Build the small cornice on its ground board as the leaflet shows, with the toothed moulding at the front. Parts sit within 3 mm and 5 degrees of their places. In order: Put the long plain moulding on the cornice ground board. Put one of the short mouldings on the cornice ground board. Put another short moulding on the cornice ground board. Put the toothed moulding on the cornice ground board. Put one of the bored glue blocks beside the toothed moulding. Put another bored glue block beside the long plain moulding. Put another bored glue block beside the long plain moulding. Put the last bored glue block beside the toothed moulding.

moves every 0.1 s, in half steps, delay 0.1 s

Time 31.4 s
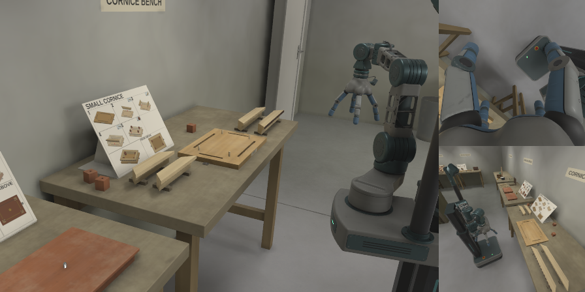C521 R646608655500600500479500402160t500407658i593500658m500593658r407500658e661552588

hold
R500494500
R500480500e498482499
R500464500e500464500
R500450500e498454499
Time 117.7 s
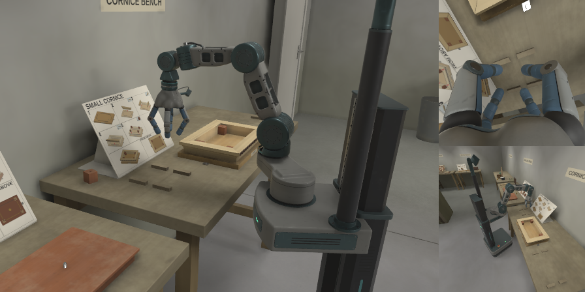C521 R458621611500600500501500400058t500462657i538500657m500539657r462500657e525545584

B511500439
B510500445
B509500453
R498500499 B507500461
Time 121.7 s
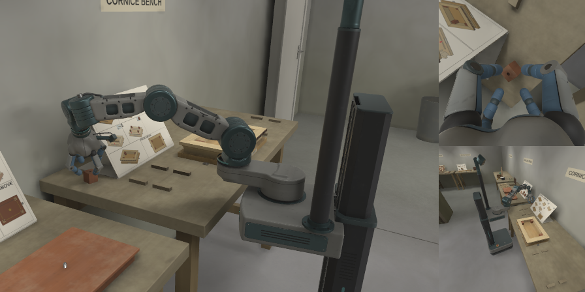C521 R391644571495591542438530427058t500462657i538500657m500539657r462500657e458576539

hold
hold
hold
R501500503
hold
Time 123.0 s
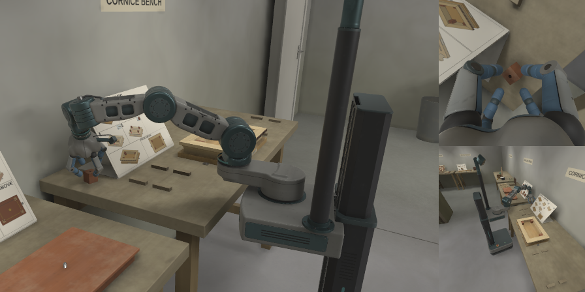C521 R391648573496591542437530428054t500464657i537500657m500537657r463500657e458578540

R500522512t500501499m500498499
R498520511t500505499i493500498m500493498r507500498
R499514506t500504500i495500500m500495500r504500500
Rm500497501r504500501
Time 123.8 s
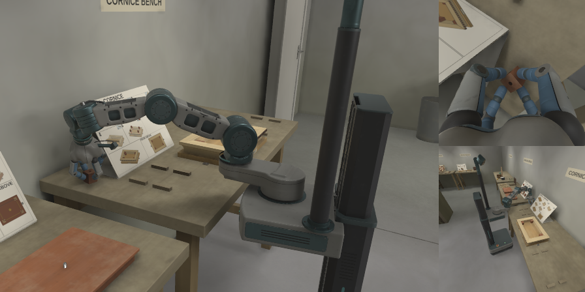C521 R391653576495591542436529429036t500473658i527500658m500528658r471500658e458580544

Rt500503498i496500498m500496498r504500498
Rt500506497i490500496m500490496r509500496
Rt500510495i485500493m500485493r515500493
Ri484500493m500484493r516500493
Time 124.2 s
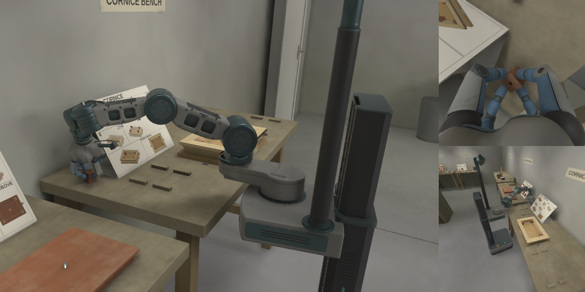C521 R390653576495591542436529429034t500474657i526500658m500527658r473500658e458580544

R501496498t500510496
R502480492
R503462483
R503452476
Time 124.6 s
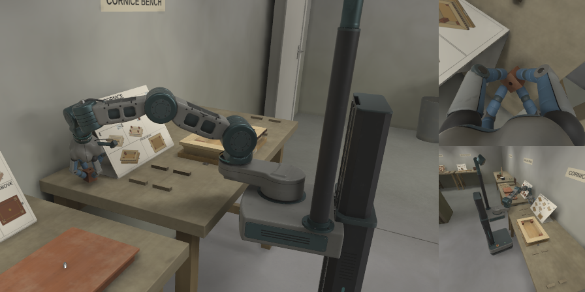C521 R391650575495591541436529429033t500474657i525500657m500526657r473500657e458580544

R503450476
R502452478
R503452479
R519452488503504499500
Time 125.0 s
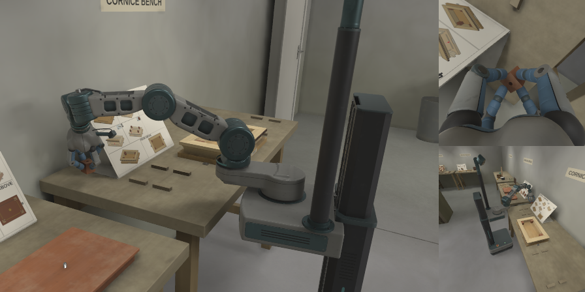C521 R391640570495591541436529428033t500474657i525500657m500526657r473500657e458575537

R548450510501510498500e533440503
R573456538501516498500e560416545
R591474563500522500500e577416571
R598494574498524499500
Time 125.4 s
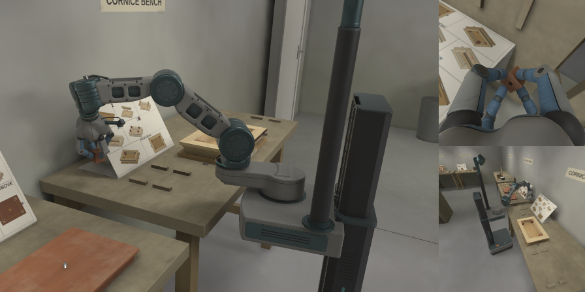C521 R402630574498591543431530434033t500474657i525500657m500526657r473500657e464564537

R600502578498524499500
R601502581498524499500
R601500581498524499500
R601500581498524499500
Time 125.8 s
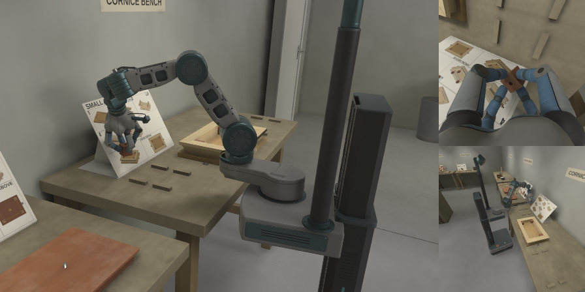C521 R423630591506591542420529447033t500474657i525500657m500526657r473500657e480551552

R599500580498524499500
R599500580498524499500
R598500581498524499500
R597500583498524499500
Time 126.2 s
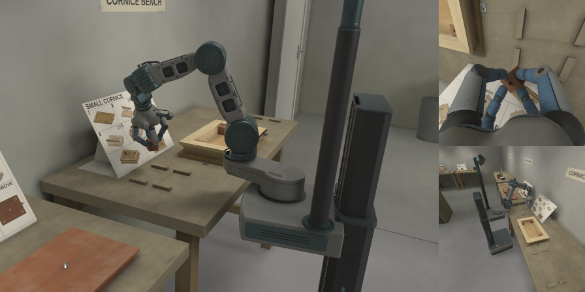C521 R444630607512591539412529462033t500474657i525500657m500526657r473500657e494545563

R596500585498524499500
R595500584500524500500
R596500585500524500500
R593500586500522500500
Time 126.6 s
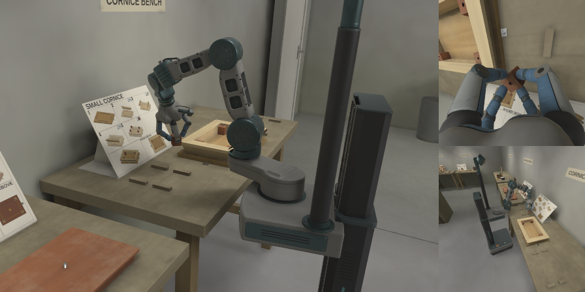C521 R465630625519591536407528477033t500474657i525500657m500526657r473500657e506542572

R592500587500522500500
R592500587500524500500
R592500587500524500500
R591502589501524498500
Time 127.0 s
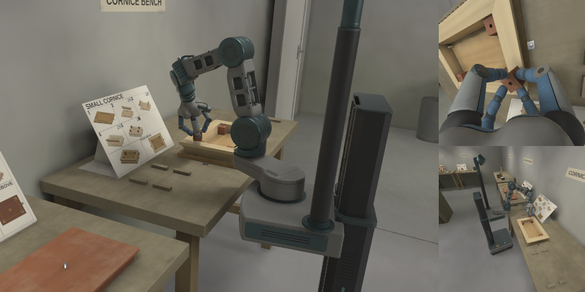C521 R485631644524592532404528494033t500474657i525500657m500526657r473500657e515541580

R590502591501524498500
R589502592500524500500
R589500592500524500500
R588500591500522500500
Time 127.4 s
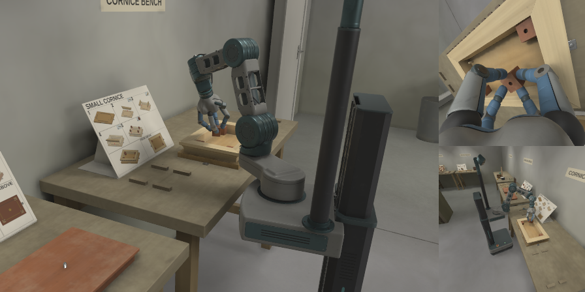C521 R504631663530592526405528511033t500474657i525500657m500526657r473500657e519543591

R587500593502522501500
R588500594502524501500
R589502592500524500500
R586502590501522498500
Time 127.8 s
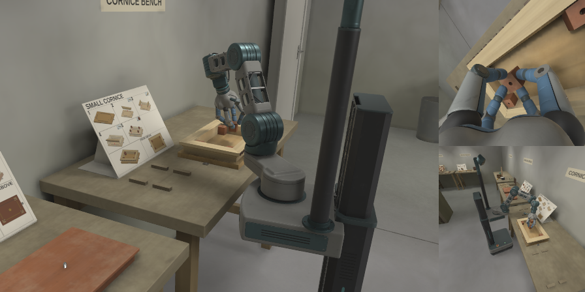C521 R523631682534592520408528527033t500474657i525500657m500526657r473500657e522548606

R583502588503522499500
R571504577503518499500
R548514552503512499500
R523518528503506499500
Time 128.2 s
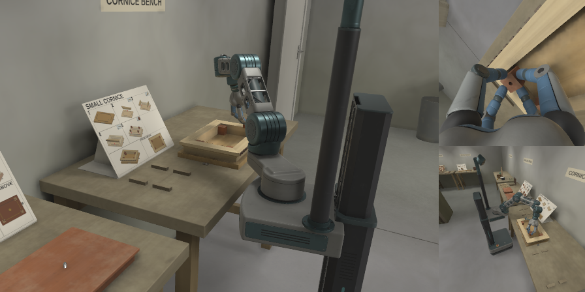C521 R539632699536592515413528540033t500474657i525500657m500526657r473500657e525559623

R506510510
hold
R500498500500500500500
hold
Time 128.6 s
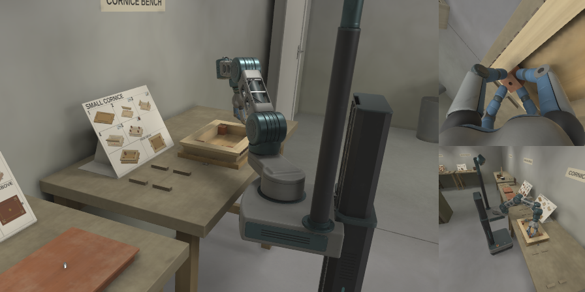C521 R541634702537592515413528542033t500474657i525500657m500526657r473500657e526563627

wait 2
Rt500509497m500484493
hold
R498500499
hold
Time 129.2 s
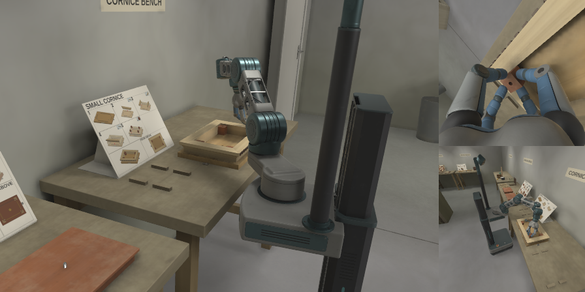C521 R541634702537592515413528542033t500474657i525500657m500526657r473500657e526563627

hold
hold
R500510500501500498500
R499522502504498498500
R498526503
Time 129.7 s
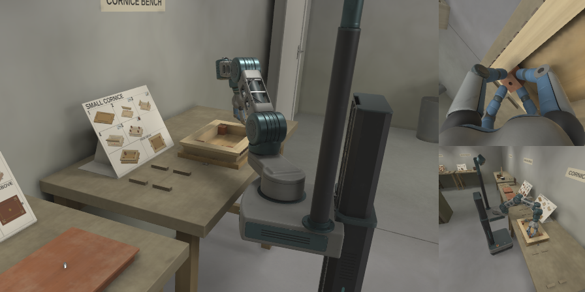C521 R541636702537591516414528542033t500474657i525500657m500526657r473500657e526563627

R501520503501500498500
R503518502
R503518502
R504516500
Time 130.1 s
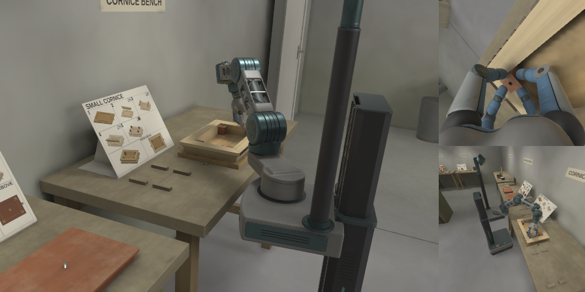C521 R541640702538591517414529542033t500474657i525500657m500526657r473500657e526563627

R503514499
R500510500
hold
hold
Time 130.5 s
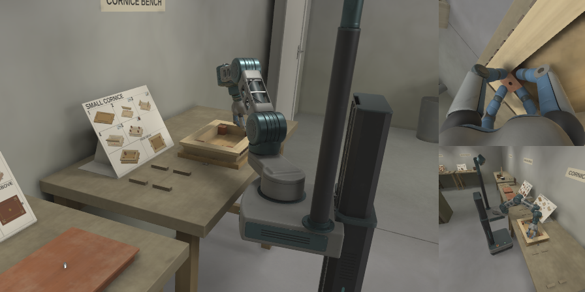C521 R542643702538591516414529542033t500474657i525500657m500526657r473500657e526563627

R500498500t500507498i488501495m500488495r511501496
Rt500502499i496500498m500496498r504500498
R500496500t500499500i501500500m500501500r499500500
Rt500497500i503500500m500503500r497500500
Rt500495500i505500500m500505500r495500500
Rt500487500i513500500m500512500r487500500
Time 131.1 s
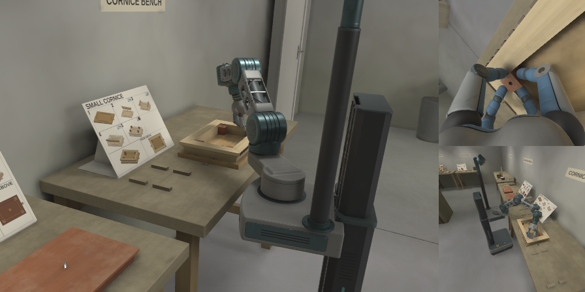C521 R542643702538591516414529542037t500472658i527500658m500528658r471500657e526563627

Rt500490500i511500500m500510500r491500500
Rm500507500
hold
R500496500
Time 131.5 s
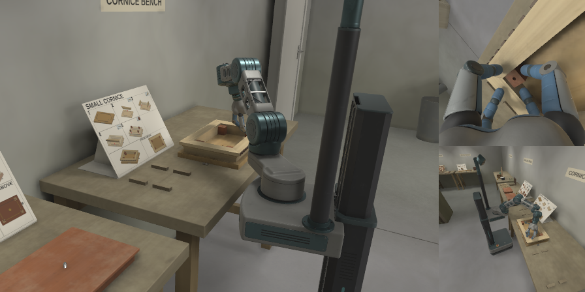C521 R542642702538591517414529542058t500461658i538500658m500538658r462500658e526563627

R500482500
R498464499t500495500i505500500m500505500r494500500
R491440495t500483500i517500500m500517500r482500500
R483418493t500472500i528500500m500528500r471500500
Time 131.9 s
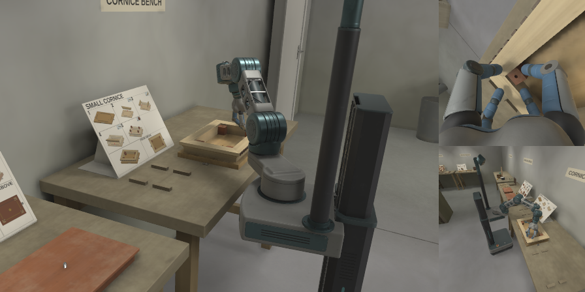C521 R542639702538591517414529542060t500460658i540500658m500539658r461500657e526563627

R476426486t500465500i536500500m500536500r464500500e463534511
R479462485500500500500t500463499i539500499m500540499r461500499e471530510
Rt500473499i525500500m500526500r475500500
Ri518500499m500518499r482500499
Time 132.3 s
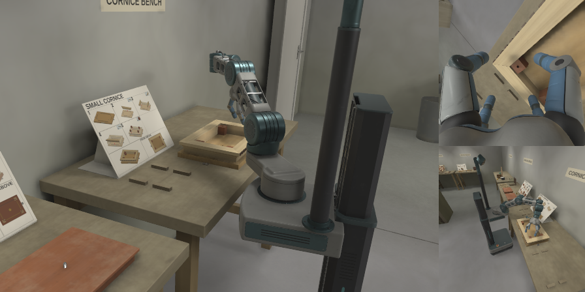C521 R537625701537591517413528541134t500422659i575500659m500575659r425500659e521567628

Rt500494499m500508499
Rt500498500
hold
hold
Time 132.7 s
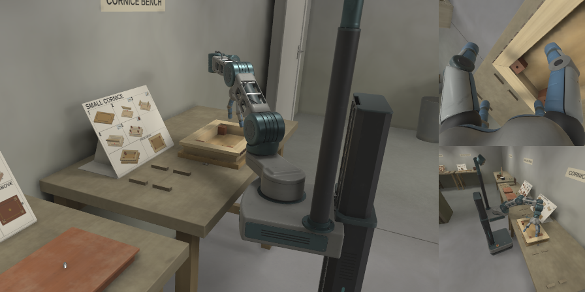C521 R537625700538591517413528541160t500406657i593500658m500593658r407500657e520567628

R495490481497500505500e521454468
R487482455496498511500
R480468421492498518500
R472462398487498525500
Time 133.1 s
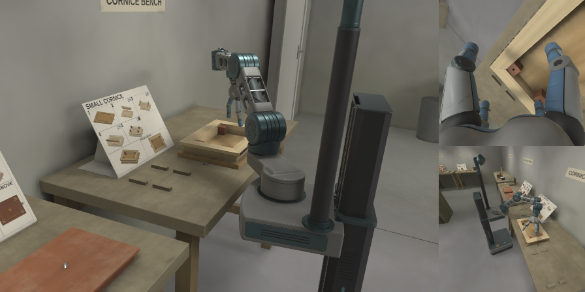C521 R536623694533593515412525540160t500406657i593500658m500593657r406500657e524559622

R469458387485496529500
R471454380484496530500
R470454382484496530500
R471458392486498527500
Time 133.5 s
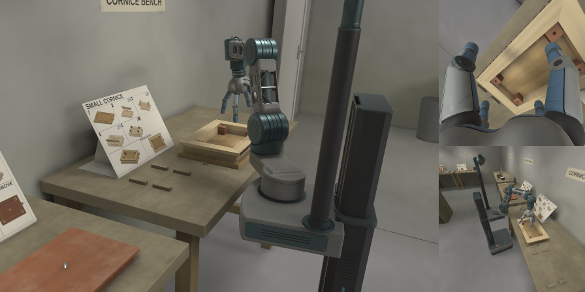C521 R529614670514599507407511536160t500406657i593500658m500593657r406500657e536543601

R478468415490498522500
R485476442491498515500
R493488473
hold
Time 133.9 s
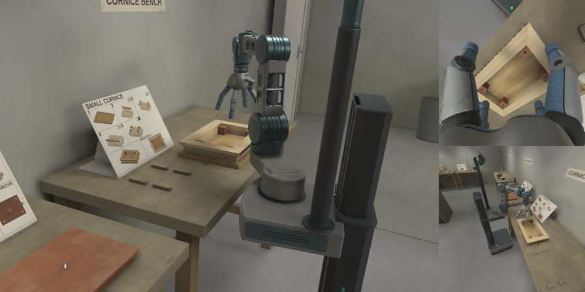C521 R524608653501600501406501535160t500406657i593500658m500593657r406500657e544538585

hold
R501498503499500502500
hold
hold
